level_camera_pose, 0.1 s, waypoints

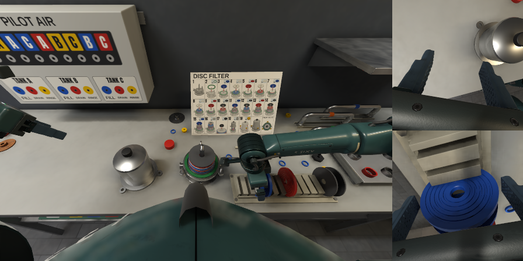R 210 492 218, 35 94 1, 0 -1 100, 108. L -398 289 270, 17 91 38, 91 0 -42, 61. Base. Head 0 47. Camera 560, 0 73 68, 100 0 0
R553623305535594501500499600108 L401572318517591538591500458061 B500500500 E500500

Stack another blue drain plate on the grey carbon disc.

R553625305534594501500499600068 L400572318518591538590500457061 E497496
